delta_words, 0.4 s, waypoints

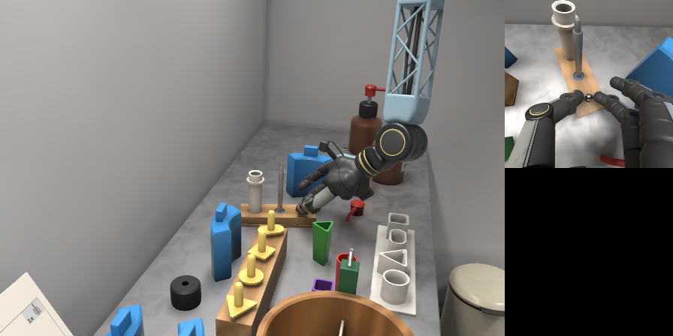R 137 568 1031, -62 70 34, 42 -6 90, 16, tips 0 -21 176, 30 45 178, 0 18 178, -30 63 178. Base. Camera 623, 0 42 91, 100 -1 0

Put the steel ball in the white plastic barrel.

R down 2t500500500i500500500m500500500r500500500 B500500500
